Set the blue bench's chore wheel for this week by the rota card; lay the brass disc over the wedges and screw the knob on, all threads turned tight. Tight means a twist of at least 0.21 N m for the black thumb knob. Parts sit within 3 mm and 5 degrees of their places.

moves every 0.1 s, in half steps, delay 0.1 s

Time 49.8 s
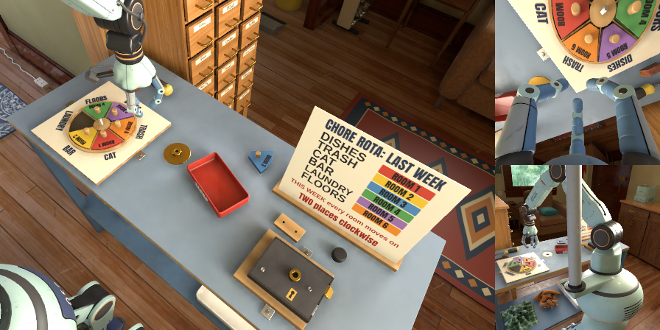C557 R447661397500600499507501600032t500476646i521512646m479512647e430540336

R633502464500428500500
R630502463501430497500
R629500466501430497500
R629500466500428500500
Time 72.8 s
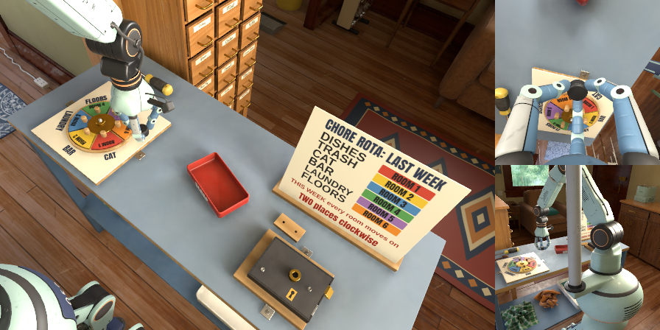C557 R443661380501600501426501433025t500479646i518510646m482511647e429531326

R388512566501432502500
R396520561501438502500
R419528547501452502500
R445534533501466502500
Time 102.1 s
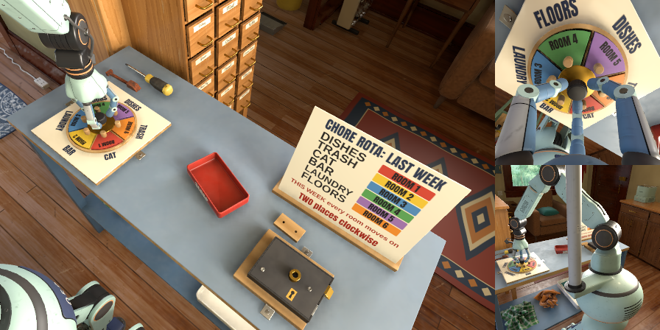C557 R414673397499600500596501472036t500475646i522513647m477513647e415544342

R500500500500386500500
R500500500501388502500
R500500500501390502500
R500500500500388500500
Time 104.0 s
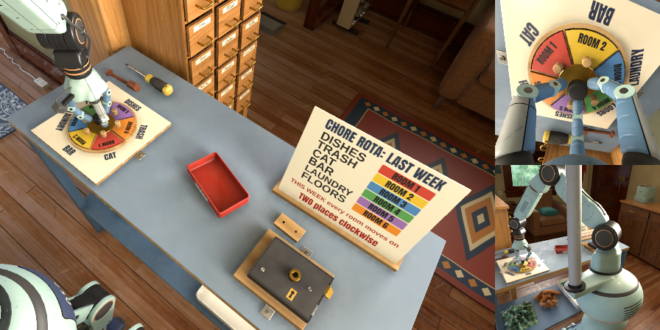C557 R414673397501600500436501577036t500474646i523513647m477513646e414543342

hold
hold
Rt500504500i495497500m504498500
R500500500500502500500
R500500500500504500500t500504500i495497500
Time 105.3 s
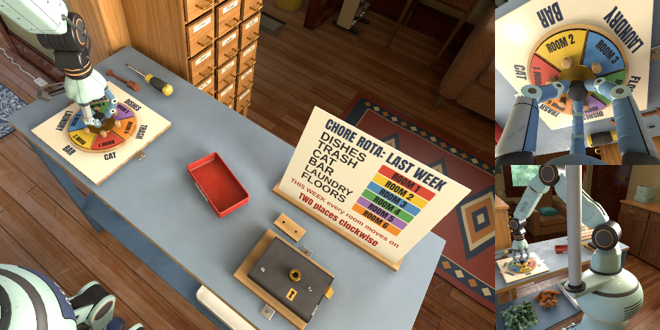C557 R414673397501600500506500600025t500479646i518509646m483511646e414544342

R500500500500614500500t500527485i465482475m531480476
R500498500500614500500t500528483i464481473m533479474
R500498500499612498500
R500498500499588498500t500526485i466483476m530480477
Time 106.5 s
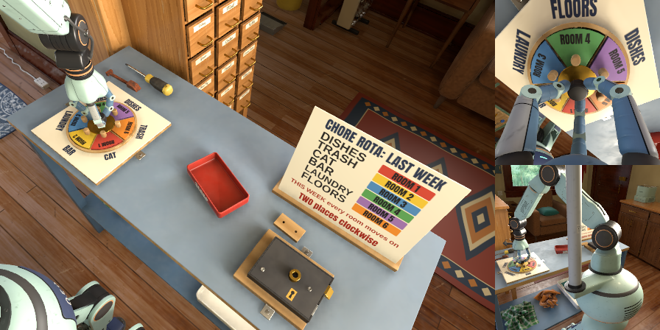C557 R414673396499600499598501479024t500480645i520507646m486514645e415544342

R502498503502520499500i460486472m526473475
R502498503502510499500
Ri459488472m526471475
hold
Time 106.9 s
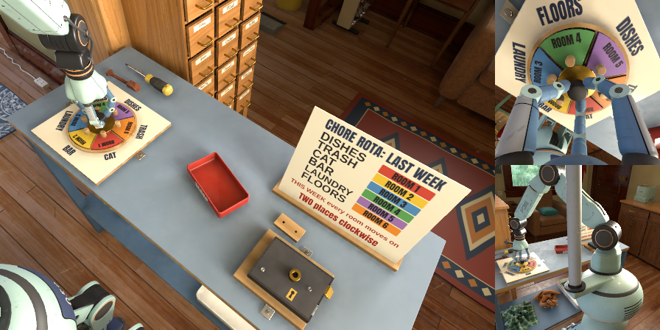C557 R414673397499600500594501466024t500480645i520506646m486514645e415544342

Rt501528484i459489472m525470475
hold
Ri458490471m525469474
hold
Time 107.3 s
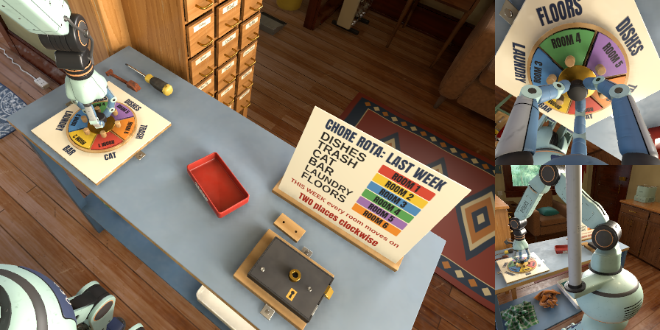C557 R414673397499600500594501466024t500480645i520507646m486514645e415544342

R501498502500512500500t501528484m524468474
R501498502500528500500
R501498502500532500500t501528484i458491472m524467474
R501498502500524500500
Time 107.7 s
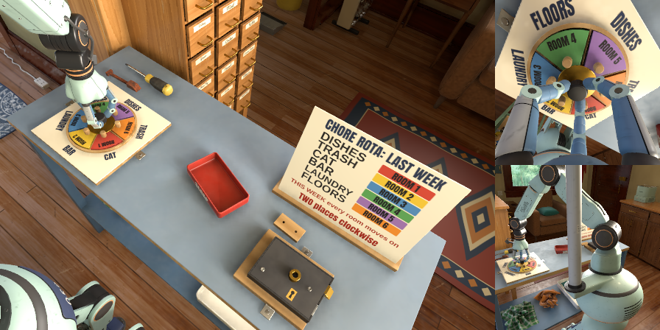C557 R414673397499600500590501455024t500480645i519507646m485514645e415544342

R501498502500514500500
Rt501528484i458492472m524466473
Rt501528484i458493472
Rt501528484m524465473
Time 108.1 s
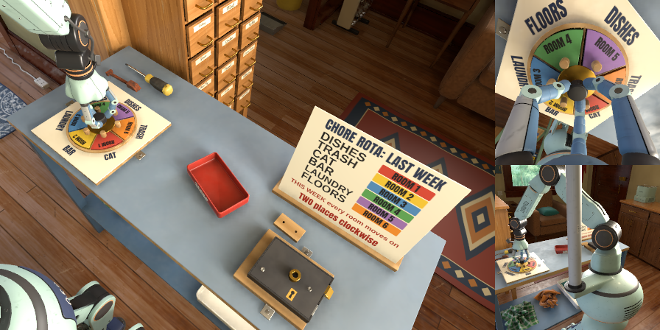C557 R414673397499600500586501449024t500480645i519507646m485514645e415544342

Rt501528484
Rt501528484i458493472m524465472
Rt501528484i458494472m524464472
Rt501516492i474492486m518478485
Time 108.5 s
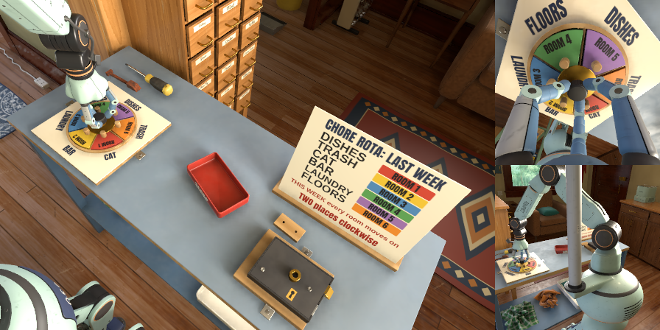C557 R414673397499600500586501449024t500479646i519508646m485513646e415544342

Rt500502499i497499499m502498499
R498496501t500498500i502501500m499501500
Rt500497500i503503500m497502500
R500492500t500491500i508507500m491503500
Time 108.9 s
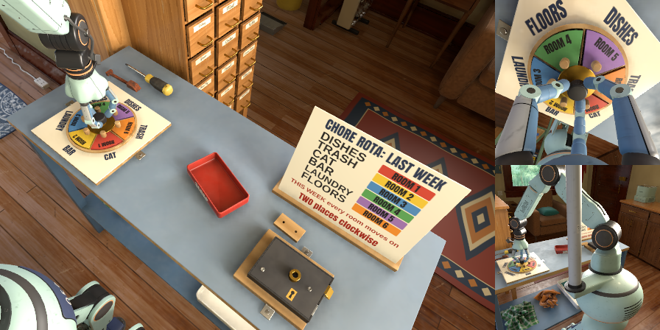C557 R414673397499600500586501449029t500477646i521508647m483516646e415544342

R500484500t500478500i519514499m478508499
R500468493t500472501i524516500m471512500
R499444479t500479500i518513500m479509500
R499426463i510507500
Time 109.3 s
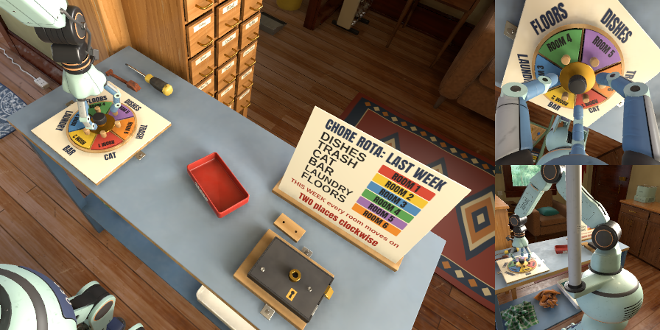C557 R414667396499600500585501448076t500453647i540522647m460524646e415541340

R496422444t500497500m497501500
R496420435
R497420441
R498432459
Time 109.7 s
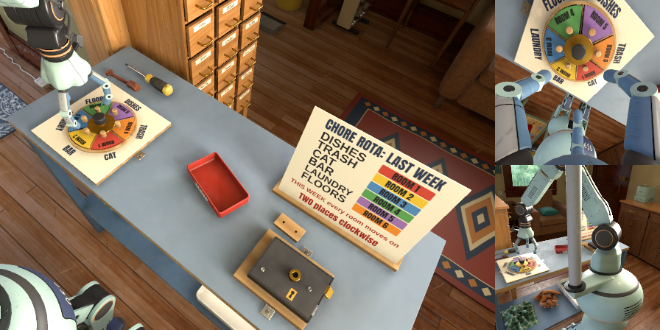C557 R413650384499600501585501448089t500447647i546526647m454527646e414527325

R499452479
R500474496
R500490500
hold
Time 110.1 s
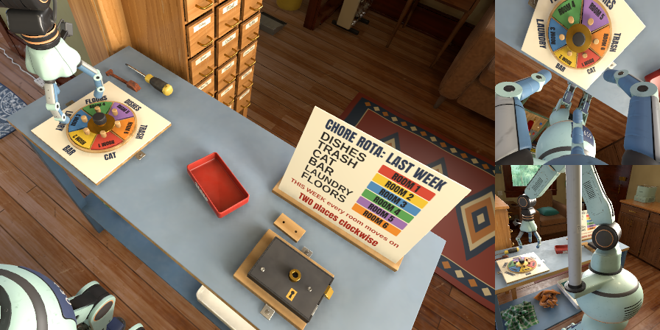C557 R413640379499600500585501448089t500447647i546526647m454527646e414520315

hold
hold
hold
hold
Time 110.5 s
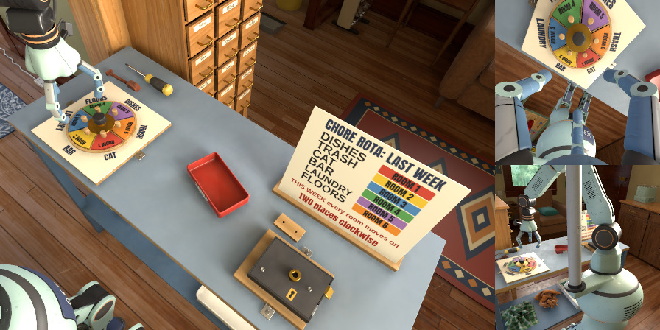C557 R413640379499600500585501448089t500447647i546526647m454527646e414520315

hold
hold
hold
hold
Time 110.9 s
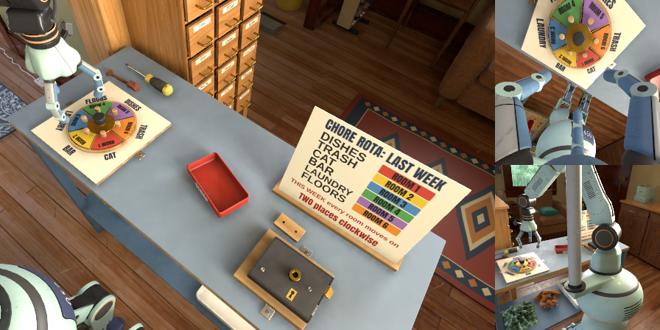C557 R413640379499600500585501448089t500447647i546526647m454527646e414520315

done
